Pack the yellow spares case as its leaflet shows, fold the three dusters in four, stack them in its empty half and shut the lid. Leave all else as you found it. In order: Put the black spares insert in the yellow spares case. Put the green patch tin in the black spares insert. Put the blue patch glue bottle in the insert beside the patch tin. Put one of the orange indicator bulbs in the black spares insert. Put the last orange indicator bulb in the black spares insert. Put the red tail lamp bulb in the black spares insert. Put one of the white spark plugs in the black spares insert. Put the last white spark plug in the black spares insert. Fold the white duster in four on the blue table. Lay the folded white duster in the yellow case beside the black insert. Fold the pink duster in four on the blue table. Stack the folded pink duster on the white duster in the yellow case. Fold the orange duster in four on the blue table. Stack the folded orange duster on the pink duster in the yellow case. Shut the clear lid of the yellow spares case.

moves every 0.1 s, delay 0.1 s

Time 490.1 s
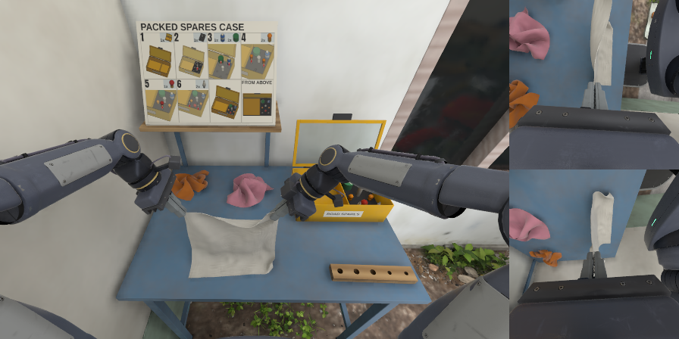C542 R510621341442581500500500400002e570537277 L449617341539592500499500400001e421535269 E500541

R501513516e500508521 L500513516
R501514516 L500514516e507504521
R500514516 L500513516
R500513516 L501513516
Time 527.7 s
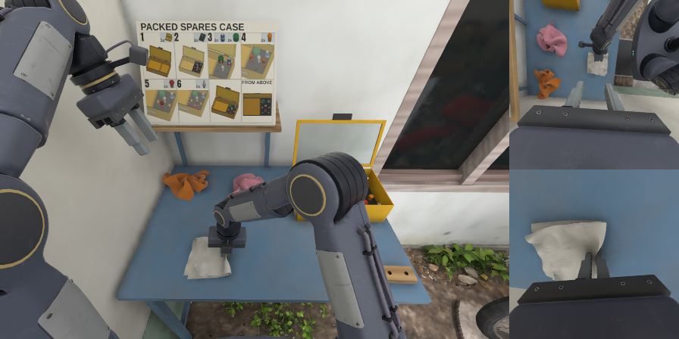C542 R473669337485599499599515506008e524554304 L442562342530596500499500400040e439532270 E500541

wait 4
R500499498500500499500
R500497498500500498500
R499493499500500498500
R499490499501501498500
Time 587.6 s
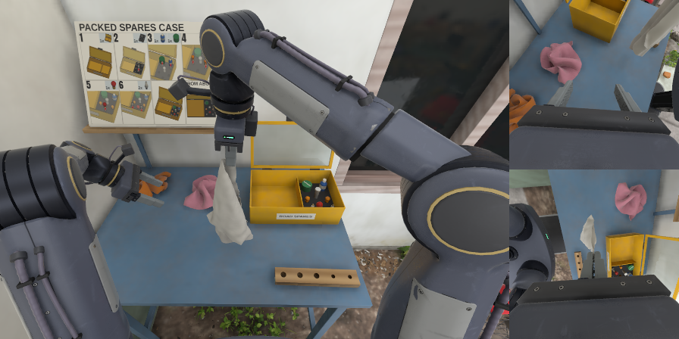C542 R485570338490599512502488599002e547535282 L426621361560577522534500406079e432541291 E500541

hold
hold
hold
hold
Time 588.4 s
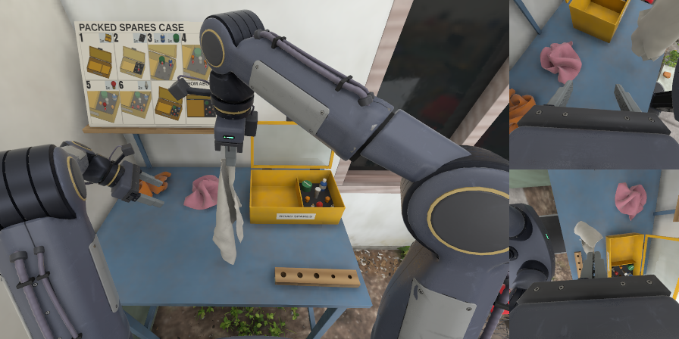C542 R485570338490599512502488599002e547535282 L426621361560577522534500406079e432541291 E500541

hold
hold
hold
hold
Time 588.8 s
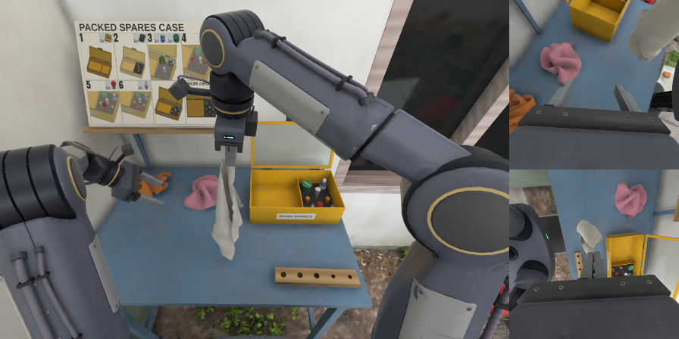C542 R485570338490599512502488599002e547535282 L426621361560577522534500406079e432541291 E500541

hold
hold
hold
hold
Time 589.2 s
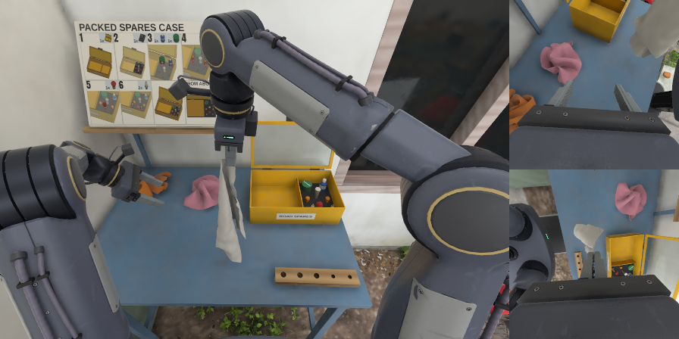C542 R485570338490599512502488599002e547535282 L426621361560577522534500406079e432541291 E500541

hold
hold
hold
hold
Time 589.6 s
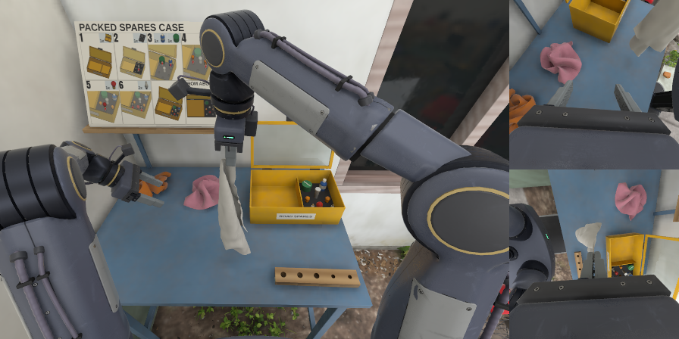C542 R485570338490599512502488599002e547535282 L426621361560577522534500406079e432541291 E500541

hold
hold
hold
hold
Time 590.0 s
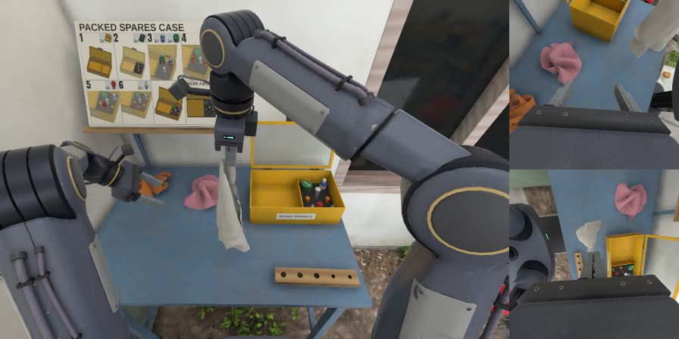C542 R485570338490599512502488599002e547535282 L426621361560577522534500406079e432541291 E500541

hold
hold
hold
hold
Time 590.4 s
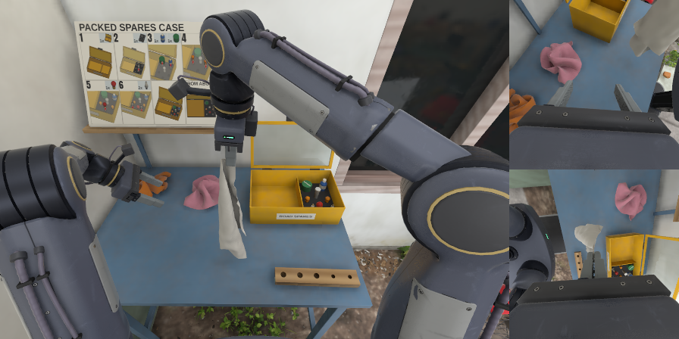C542 R485570338490599512502488599002e547535282 L426621361560577522534500406079e432541291 E500541

hold
hold
hold
hold
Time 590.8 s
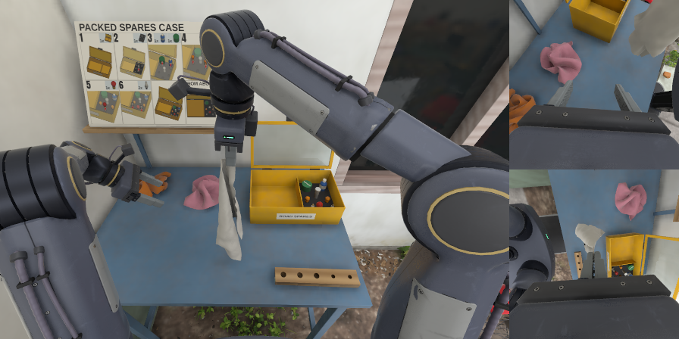C542 R485570338490599512502488599002e547535282 L426621361560577522534500406079e432541291 E500541

hold
hold
hold
hold
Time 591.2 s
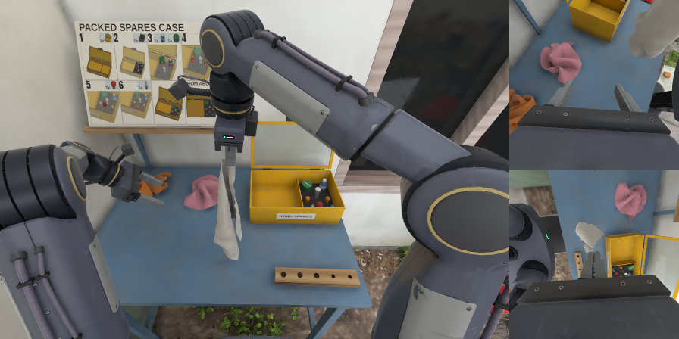C542 R485570338490599512502488599002e547535282 L426621361560577522534500406079e432541291 E500541

hold
hold
hold
hold
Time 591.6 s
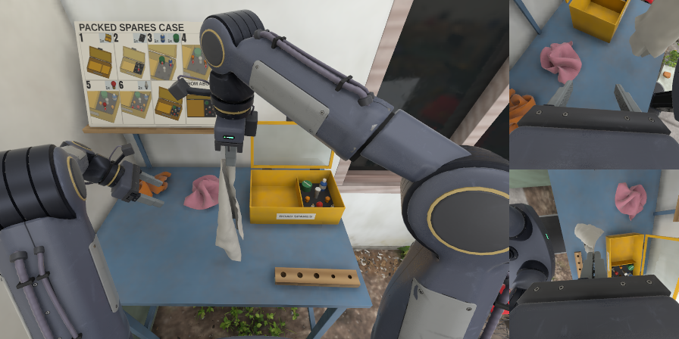C542 R485570338490599512502488599002e547535282 L426621361560577522534500406079e432541291 E500541

hold
hold
hold
hold
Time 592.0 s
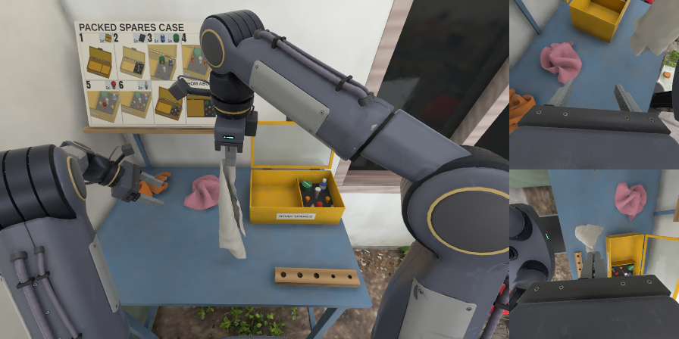C542 R485570338490599512502488599002e547535282 L426621361560577522534500406079e432541291 E500541

hold
hold
hold
hold
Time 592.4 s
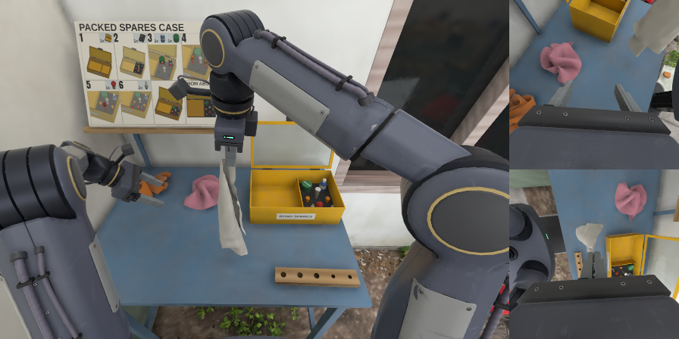C542 R485570338490599512502488599002e547535282 L426621361560577522534500406079e432541291 E500541

hold
hold
hold
hold
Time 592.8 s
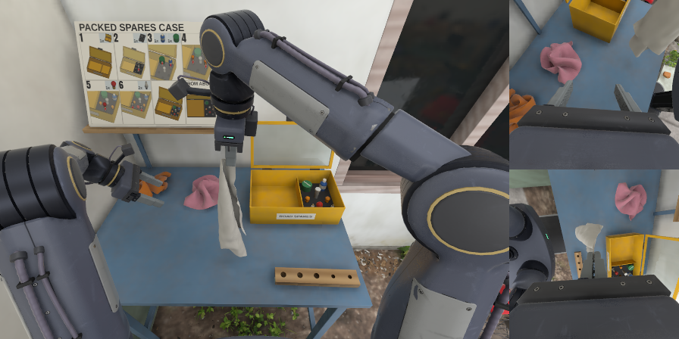C542 R485570338490599512502488599002e547535282 L426621361560577522534500406079e432541291 E500541

hold
hold
hold
hold
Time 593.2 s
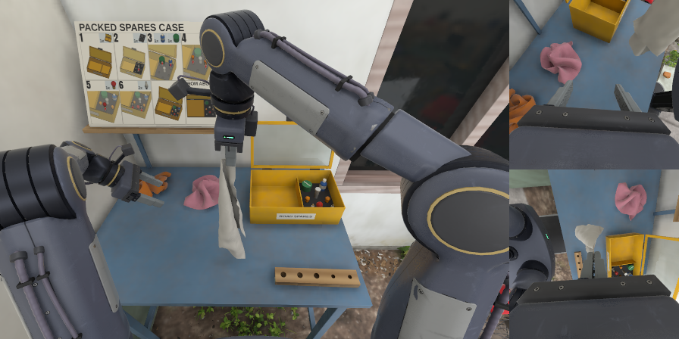C542 R485570338490599512502488599002e547535282 L426621361560577522534500406079e432541291 E500541

hold
hold
hold
hold
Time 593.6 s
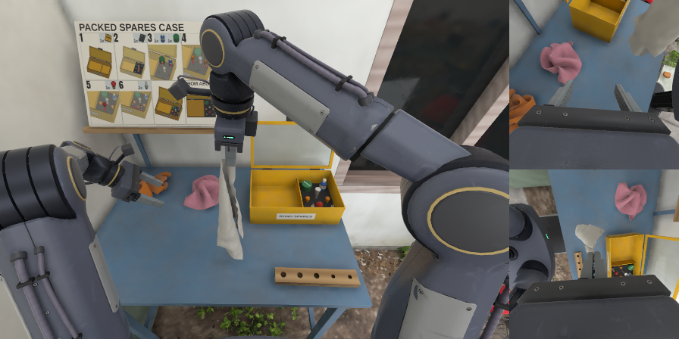C542 R485570338490599512502488599002e547535282 L426621361560577522534500406079e432541291 E500541

hold
hold
hold
R501499499501497500500 L503499497500502499500
R501499499501493499500 L505499496500504498495
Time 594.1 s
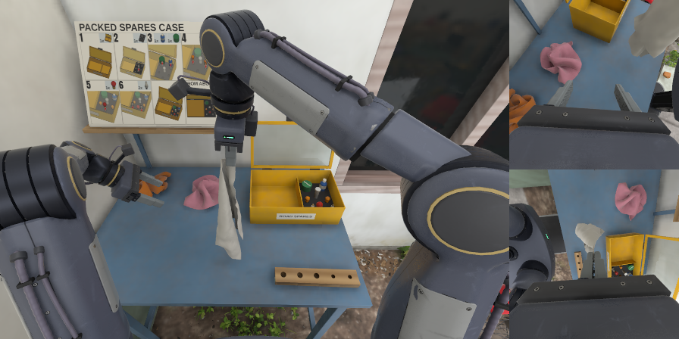C542 R485570338490599512502488599002e547535282 L426621361561577521534500406079e432541292 E500541

R501499499501489498500 L508499494500505496500
R501500499501486498500 L510499492500506495491
R501500498502485499500 L510500491500507495500
R501499498502485498500 L510499492500508495496
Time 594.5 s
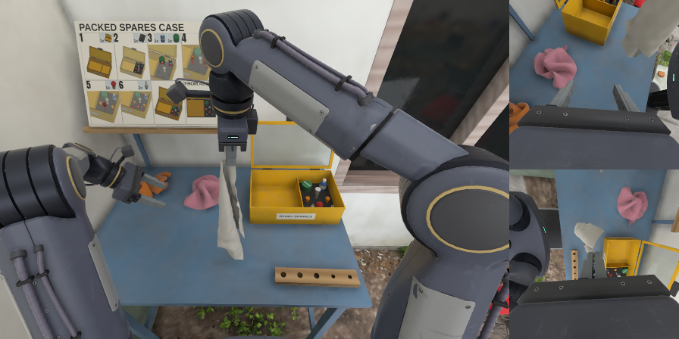C542 R485570338490599512483487598002e548536282 L429621359567573516526498403070e431542293 E500541

R501499499502485498500 L510499492500508495500
R501500499501485498500 L510500492500508495496
R501499499501485498500 L511499491500508495500
R501499499502485499500 L510499491500507495497
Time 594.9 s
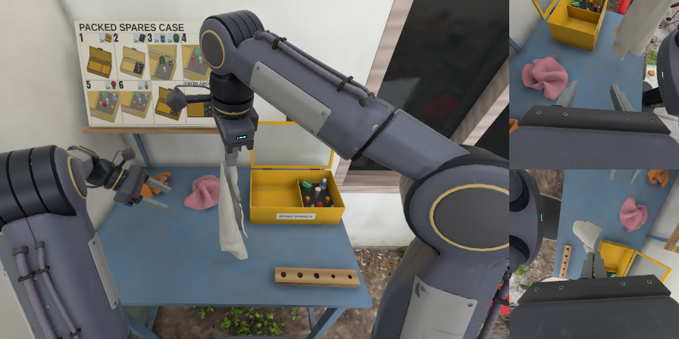C542 R485570338490599512461485591002e548536284 L433621356574567507513496401062e429544295 E500541

R501499499502485499500 L510499491500507495500
R501499499502485498500 L510499492500508495496
R501499499501485498500 L510499492500508495500
R501500499501485498500 L510499492500508495496
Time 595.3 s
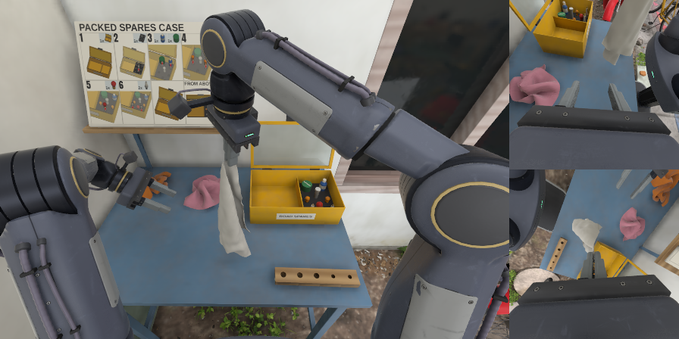C542 R485570338490599512441484579002e549537284 L437621352579561498501495400055e428546297 E500541

R501500499502485498500 L510499491500507495500
R500499498502485498500 L510499491501507495496
R501499498502485498500 L509499491500507495500
R501500499501485498500 L509499492500508495496e503506509
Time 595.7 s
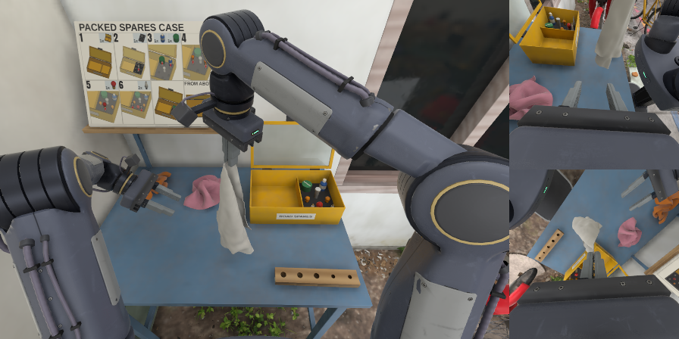C542 R485570338490599512424485563002e549537285 L441621349583555490490496401047e428547298 E500541

R501500499501485498500 L510499492500508495500
R501499499502485498500 L510499492500508495496
R501499498502485499500 L509499491500507495500e495504503
R501499498501485499500 L509499491500507495496e490504501
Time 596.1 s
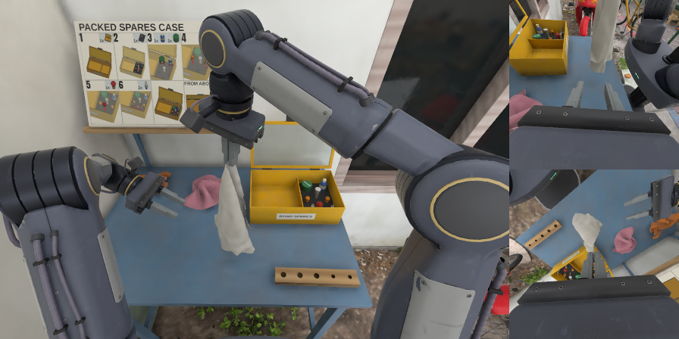C542 R485570338490599512411486543002e550537286 L445621345585549479478497403039e428549301 E500541

R501499499501485498500 L509499491500508495500e489504501
R501500500502486498500 L508499492500507495500e490504502
R501500499502489499500 L507499493500505496500e494504502
R501499498501493499500 L505499495500504498500
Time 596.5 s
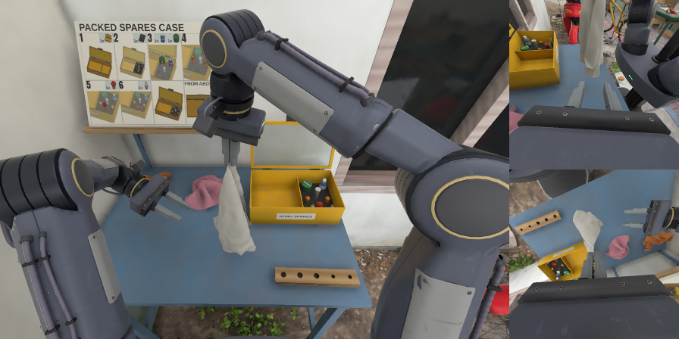C542 R485570338490599512403487523002e550538286 L449621342586542470467499405035e424550301 E500541

hold
R501499499500499500500
hold
hold
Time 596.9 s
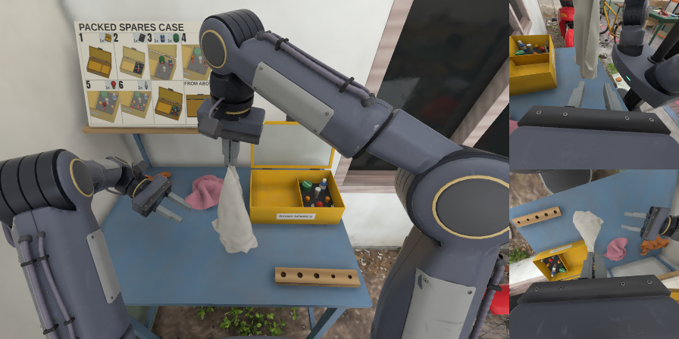C542 R485570338490599512402488518002e550538287 L449620342585541468465500406035e424551301 E500541

hold
hold
hold
hold
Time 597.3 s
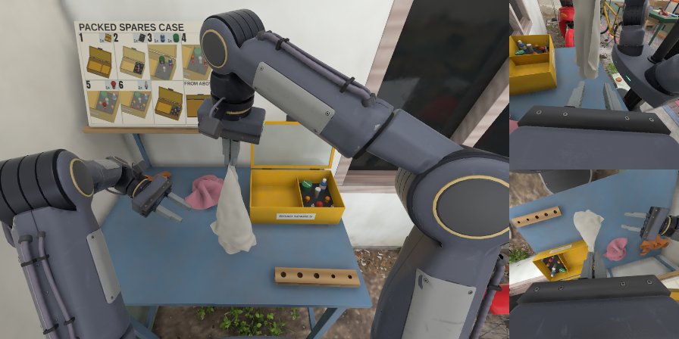C542 R485570338490599512402488518002e550538287 L449620342585541468465500406035e424551301 E500541

L500499499
hold
hold
hold
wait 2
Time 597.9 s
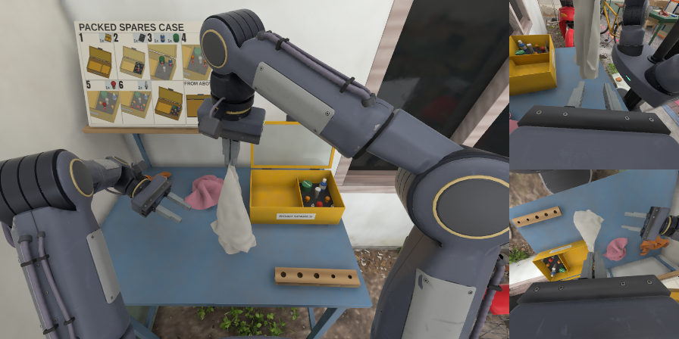C542 R485570338490599512402488518002e550538287 L449620342585541468465500406035e424551301 E500541

hold
hold
hold
hold
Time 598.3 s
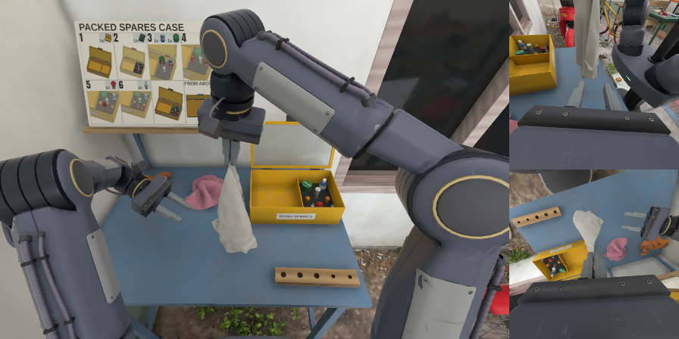C542 R485570338490599512402488518002e550538287 L449620342585541468465500406035e424551301 E500541

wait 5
R501499499500498500500 L502500498
R501499499500496499500 L504500497
R500500498501493499500 L506499496
R500500498501491499500 L506499496
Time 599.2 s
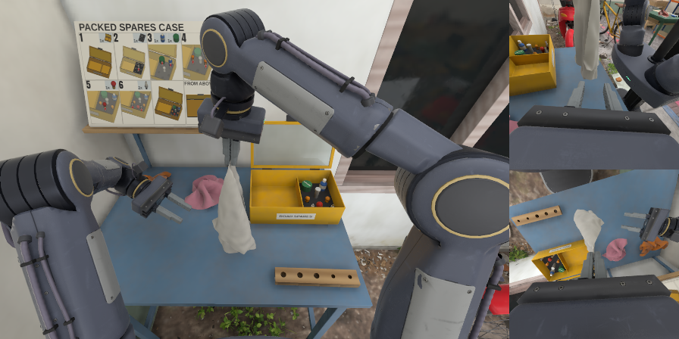C542 R485570338490599512402489514002e550538287 L450621341585541468465500406035e424550301 E500541

R501499499501491499500 L506500495
R501499499501491499500 L507500495
R501499499501491499500 L507500496
R501499499501491499500 L507500496
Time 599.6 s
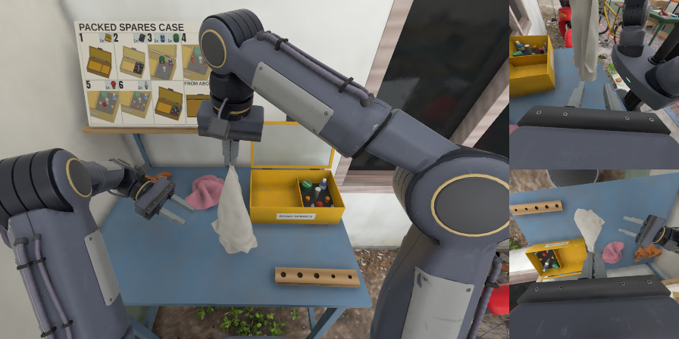C542 R485570338490599512400490500002e550538288 L453621339585541468465500406035e425549300 E500541

R501499499501491499500 L507500496
R501499499501491499500 L507499496500500500497
R501500499501491499500 L507499495
R501500499501492499500 L506500495
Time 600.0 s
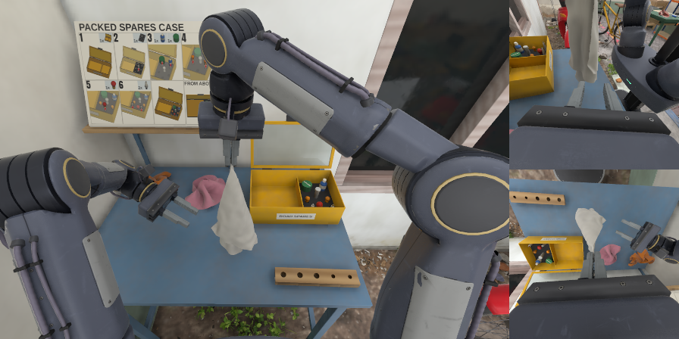C542 R485570338490599512401492486002e550538288 L455621338585541468465500406034e425548298 E500541

R501499498501491499500 L506500496
R501499498501491499500 L507500496
R501499499501491499500 L507500495
R501499499501491499500 L507499495
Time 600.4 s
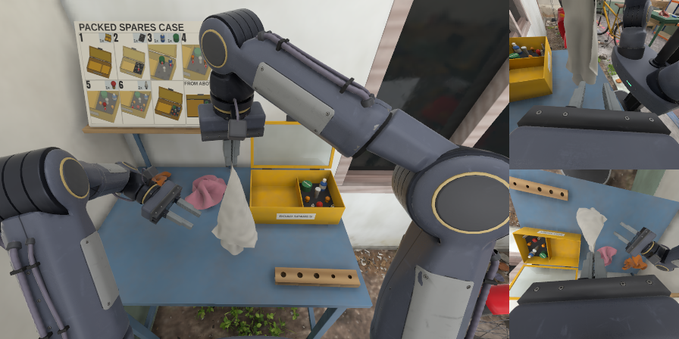C542 R485570338490599512404494473002e551539289 L458621336585541468465499406032e426547297 E500541

R501500499501493499500 L505499496
R501500499501496500500 L503499498
L502500499
hold
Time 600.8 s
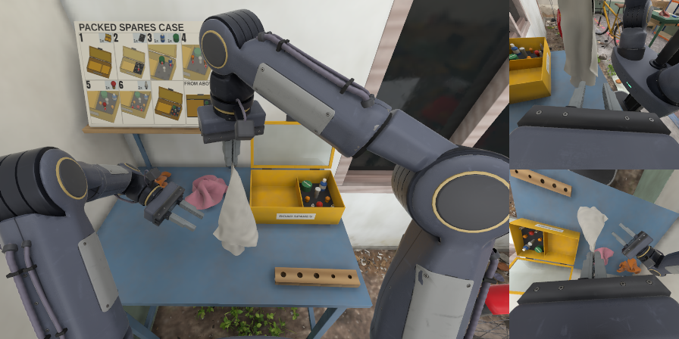C542 R485570338490599512407495464002e551539289 L460621335585541468465500406032e426546297 E500541

hold
hold
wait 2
L509502495
L517505491501500500497
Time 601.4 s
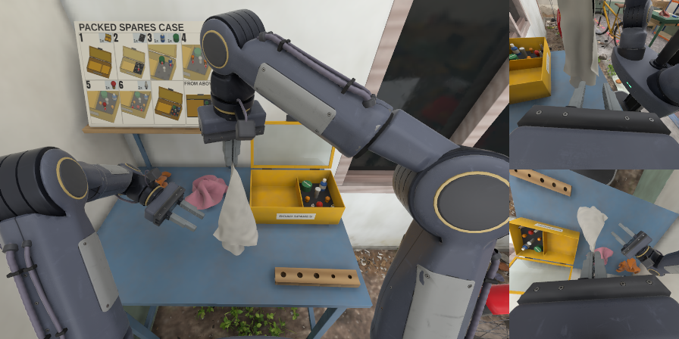C542 R485570338490599512407495464002e551539289 L461622335585541468465500406032e426546296 E500541

L520507490
L519507491500500500500
L516506493e508499502
L512504495
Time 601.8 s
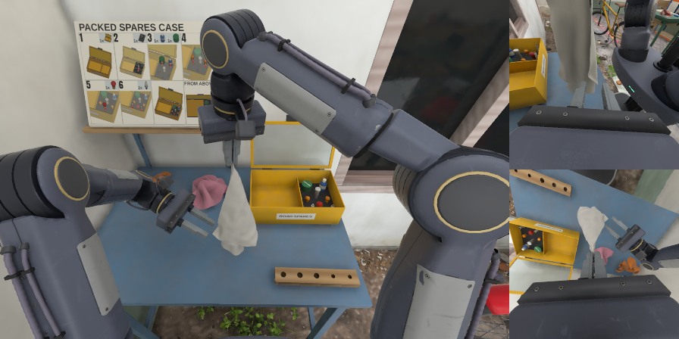C542 R485570338490599512407495464002e551539289 L469625331585541468465500406029e429545296 E500541

L510503495
L510504495
L509504496
L509503496
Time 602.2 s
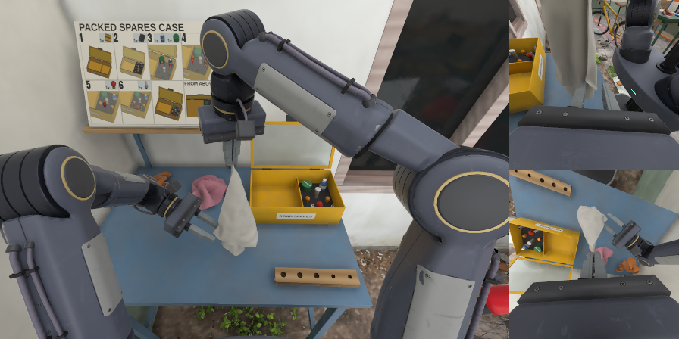C542 R485570338490599512407495464002e551539289 L473627330585541468465500406029e430545296 E500541

L507503496
L505502497
L503500499
hold
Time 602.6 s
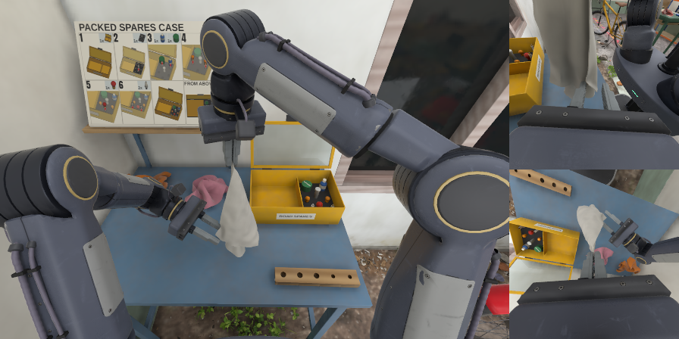C542 R485570338490599512407495464002e551539289 L475628329585541468465500406029e431545296 E500541

hold
hold
hold
hold
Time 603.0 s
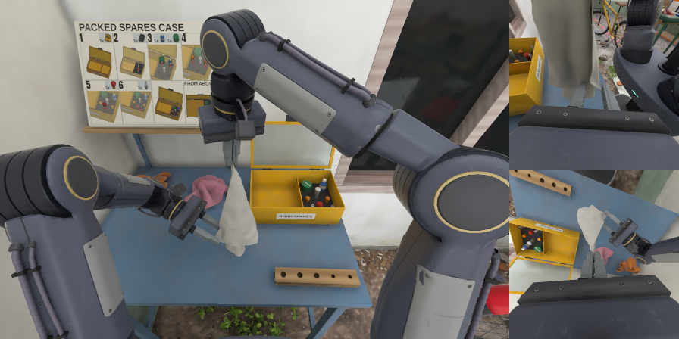C542 R485570338490599512407495464002e551539289 L475628329585541468465500406029e431545296 E500541

L500499499500500500471
hold
hold
hold
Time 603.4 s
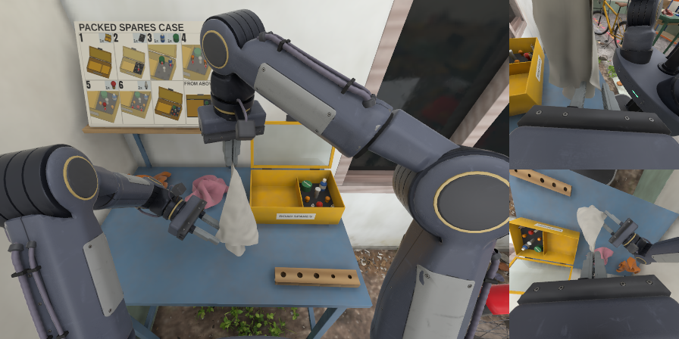C542 R485570338490599512407495464002e551539289 L475628329585541468465500406028e431545296 E500541

hold
hold
hold
hold
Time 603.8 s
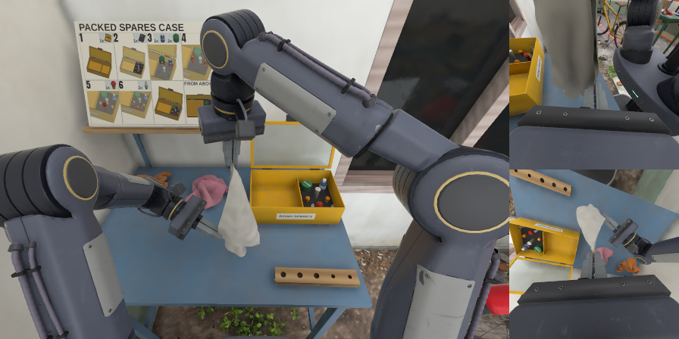C542 R485570338490599512407495464002e551539289 L475628329585541468465500406002e431545296 E500541

hold
hold
hold
hold
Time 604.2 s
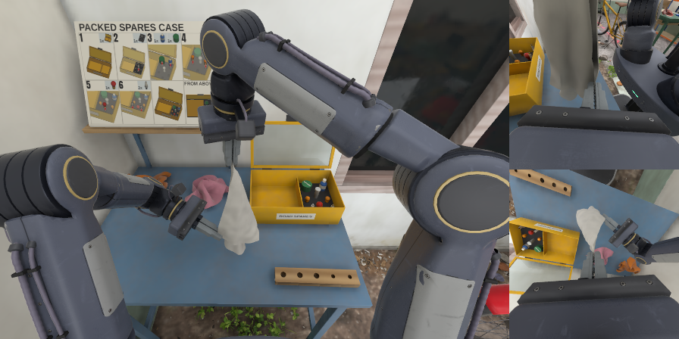C542 R485570338490599512407495464002e551539289 L475628329585541468465500406002e431545296 E500541

hold
hold
hold
hold
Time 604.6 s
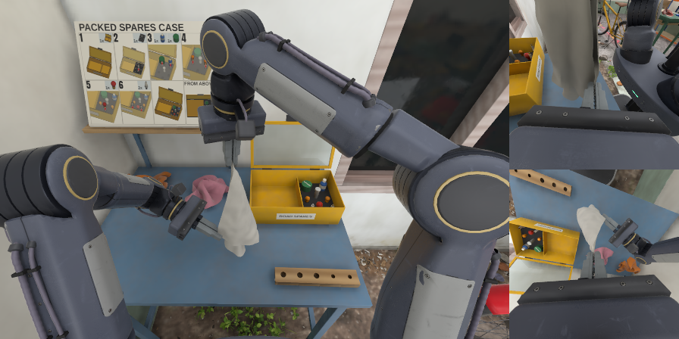C542 R485570338490599512407495464002e551539289 L475628329585541468465500406002e431545296 E500541

hold
hold
hold
hold
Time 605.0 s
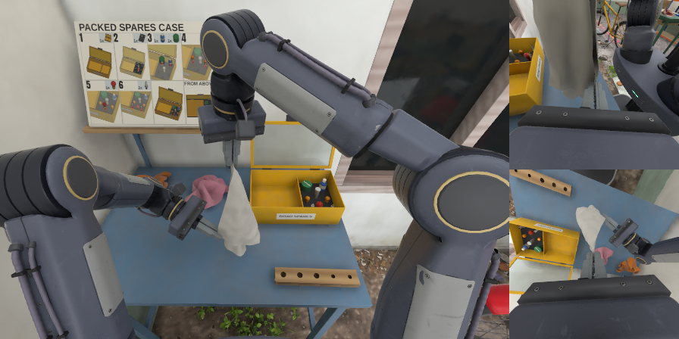C542 R485570338490599512407495464002e551539289 L475628329585541468465500406002e431545296 E500541

hold
hold
hold
hold
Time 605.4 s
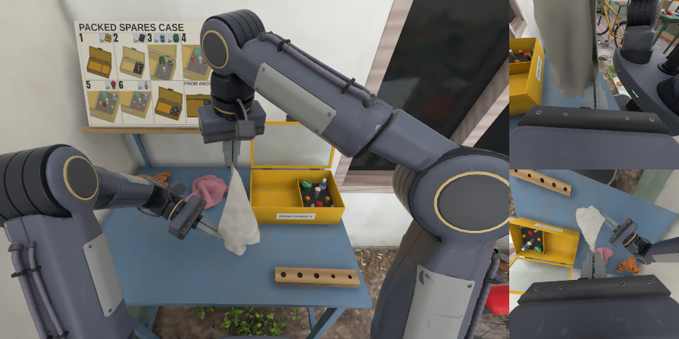C542 R485570338490599512407495464002e551539289 L475628329585541468465500406002e431545296 E500541

hold
hold
hold
hold
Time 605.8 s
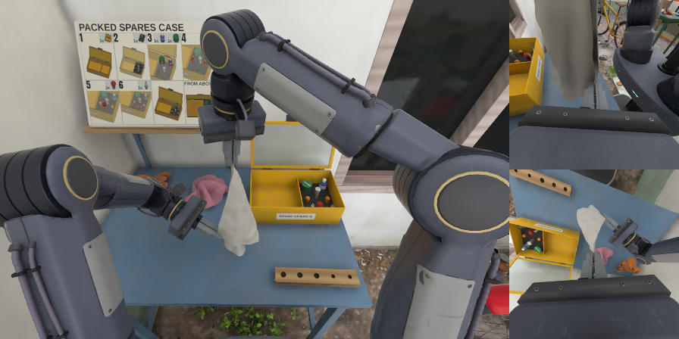C542 R485570338490599512407495464002e551539289 L475628329585541468465500406002e431545296 E500541

hold
hold
hold
hold
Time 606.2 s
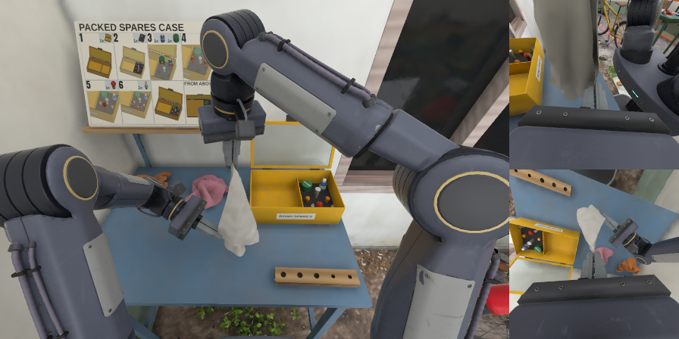C542 R485570338490599512407495464002e551539289 L475628329585541468465500406002e431545296 E500541

hold
hold
hold
hold
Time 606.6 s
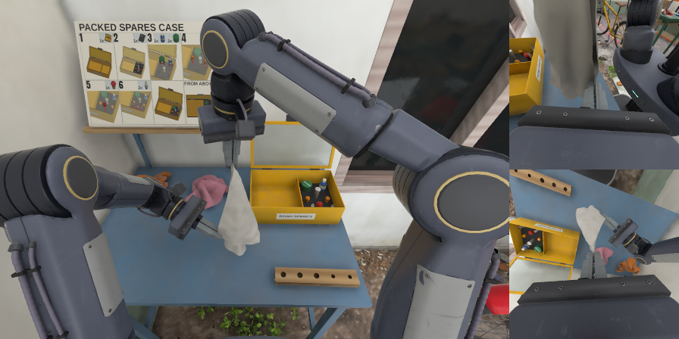C542 R485570338490599512407495464002e551539289 L475628329585541468465500406002e431545296 E500541

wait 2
R501500500499503500500 L497498501501499502500
R501501502499506500500 L492497503501499504500
R501502504499510500500 L487496505501499506500
R502503506499513500500 L484495507501498508500
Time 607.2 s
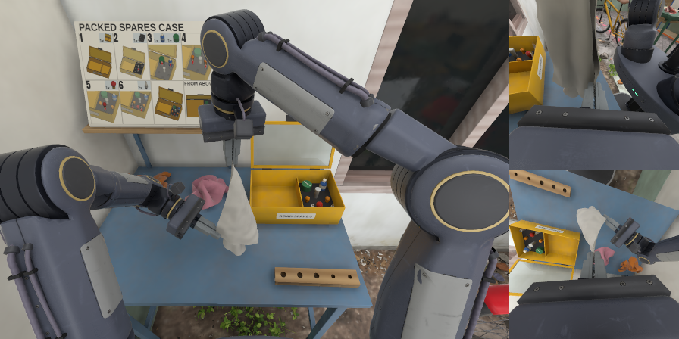C542 R485570339491599512405494471002e550539289 L473627330584545469466499406002e430544295 E500541

R502503506499514501500 L483494508502498509500
R502502506499514501500 L483494508502498508500
R502502506498514501500 L482493508501497508500
R501503506498514501500 L482493508501497509500
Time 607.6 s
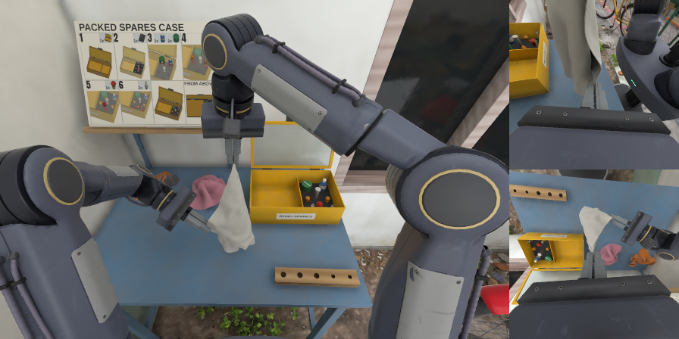C542 R485572342492599512401493492002e548540291 L465625334579555473469498405002e429541290 E500541

R501505507498516500500 L482492509502498509500
R500505507498517500500 L482492510502498510500
R500506508499517501500 L482491510502497510500e505496495
R500506507499516501500 L482491510502497510500
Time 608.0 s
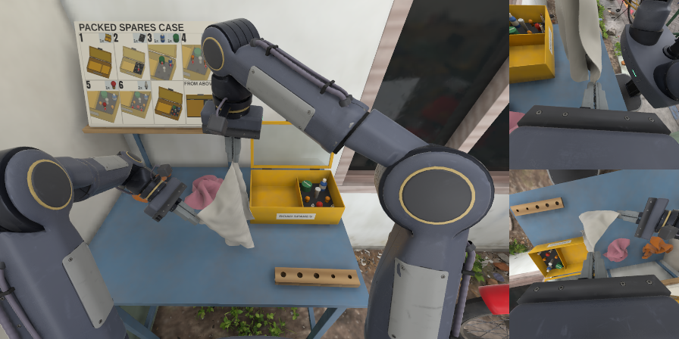C542 R485574346494599510402493517002e546541292 L457622339571567478474496404002e430539287 E500541

R501505507498516501500 L482491510502498510500
R500505507498517501500 L481490510502498510500
R499506507498517501500 L483490510502497510500
R498507507498517501500 L483489510502497510500
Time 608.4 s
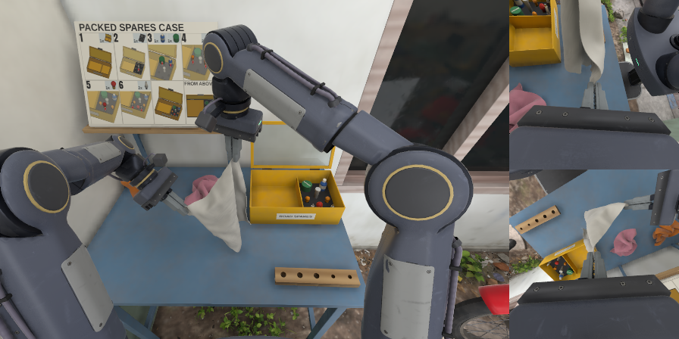C542 R485577350495600508409492541002e543542295 L448618344561578483478495403002e431538285 E500541

R499507507499516501500 L483489510502497510500
R499507507499516501500 L483489510502497510500
R498507507498517501500 L484489510502497510500
R498507507498517500500 L484490510501498510500
